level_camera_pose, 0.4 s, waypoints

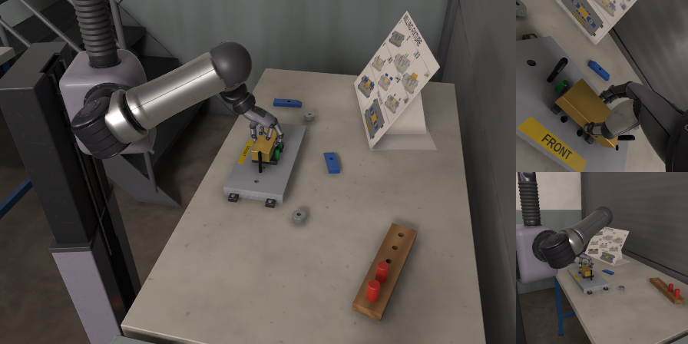R -6 743 1109, 0 100 0, 97 0 -26, 44, tips 12 11 105, 20 67 105, 5 67 105, -8 36 47. Base. Camera 1700, -2 61 79, 100 4 0
R499686527500600500597500474044t500500500i500500500m500500500r500500500 B500500500

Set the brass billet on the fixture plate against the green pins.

R500686528500600500597500474029t504535489i499481496m500482494r500499501
